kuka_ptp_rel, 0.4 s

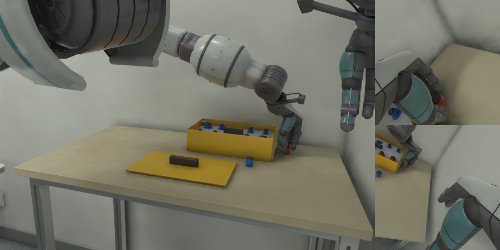R joints 39 147 -41 141 46 -5 83, 444 -464 237, 0 0 -100, 100 0 0, 119, tips 21 -14 152, 30 130 154, 6 130 155. L joints 121 0 -112 75 57 -59 84, 825 -241 31, 0 0 -100, -99 13 0, 34, tips 21 -30 153, 30 -85 155, 6 -85 155. Torso joints 408. Base. Camera -178 -529 351, 79 56 -25, 58 -81 2

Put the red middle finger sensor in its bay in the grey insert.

L: GRIP(18.1)
L: SET_thumb({thumb_x 0.1, thumb_y -3.4, thumb_z 0.0})
L: SET_index({index_x 0.0, index_y 6.5, index_z -0.9})
L: SET_middle({middle_x 0.0, middle_y 7.3, middle_z -1.0})
